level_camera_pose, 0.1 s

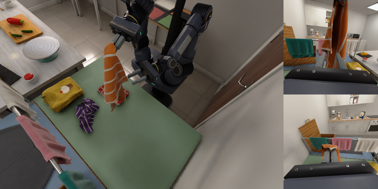R -82 343 388, -48 34 -81, -86 0 51, 3. L -8 527 403, -85 2 -53, -53 0 85, 36. Base. Camera 1747, 6 86 51, 100 -7 0
R479586347452534419414500551003 L498632351415502447447500585036 B500500500

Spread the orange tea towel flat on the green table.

R479586347452534419414500551006 L495632349415502447447500585033
